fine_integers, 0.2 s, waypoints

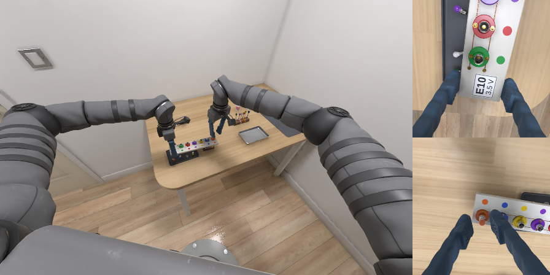R 607 51 928, 7 6 -100, -74 67 -1, 25. L 507 256 873, 0 0 -100, -88 -48 0, 59. Camera 99 14 1427, 68 12 -73, 17 -99 0
60665,5129,92814,-12417,27934,440,2483,50695,25577,87320,26970,-16076,-15,5870

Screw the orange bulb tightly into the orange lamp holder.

57633,1571,95311,-11728,26367,1184,2867,54416,27771,85848,26956,-16064,45,5042
